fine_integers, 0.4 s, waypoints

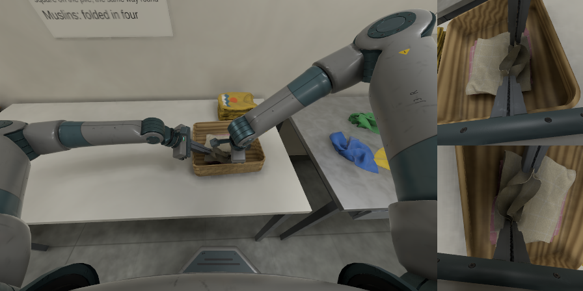R 547 -69 32, 37 0 -93, 93 -1 37, 2. L 558 52 46, 26 -63 -73, -96 -9 -26, 2. Base. Head 0 49. Camera 134 1 574, 66 0 -75, 0 -100 0
54668,-6864,3195,20232,20063,3874,239,55827,5220,4593,18904,-19072,9752,189,0,0,0,-7,8503

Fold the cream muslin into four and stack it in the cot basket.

54468,-6864,2395,20260,20073,3847,449,55627,5220,4193,18913,-19072,9748,0,-4,-25,-2,-7,8476
